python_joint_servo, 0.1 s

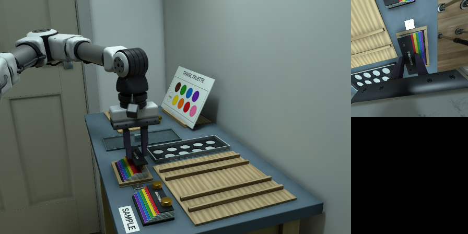R joints -74 97 88 135 83 86 26, 576 35 56, 0 -1 -100, -100 -6 0, 29. Torso joints 573. Base. Camera 460 -749 407, 26 91 -31, 96 -28 -2
arm.servo_j([-1.297, 1.697, 1.537, 2.361, 1.453, 1.497, 0.452])
arm.gripper.move(0.029)
torso.move(0.573)
base.move(0.000, 0.000, 0.000)

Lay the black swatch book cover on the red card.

arm.servo_j([-1.298, 1.696, 1.537, 2.361, 1.452, 1.497, 0.460])
arm.gripper.move(0.021)
